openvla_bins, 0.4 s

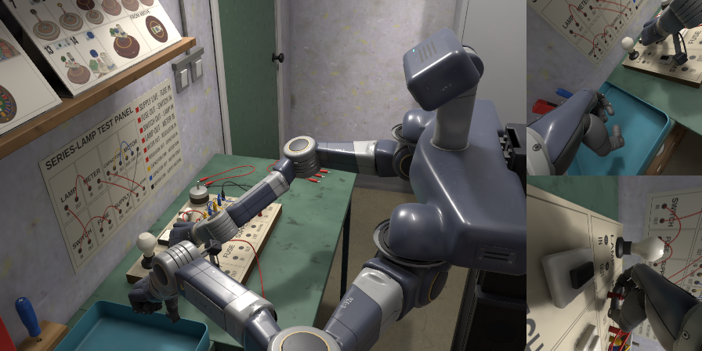R -224 205 1334, -4 25 97, -99 8 -6, 0, tips 15 37 105, 18 58 108, 7 45 63, -10 43 56, -22 42 51. L -208 291 951, 5 87 49, 73 31 -61, 10, tips 18 -29 106, 18 -65 108, 6 -43 74, -10 -41 66, -22 -39 59. Base. Camera 874, -5 -87 -50

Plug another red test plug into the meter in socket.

128 125 126 128 128 128 30 127 112 136 125 145 135 128 127 135 128 127 134 128 126 131 132 128 128 129 137 132 26 128 128 128 128 128 128 128 128 128 128 128 128 128 128 128 128 128 128
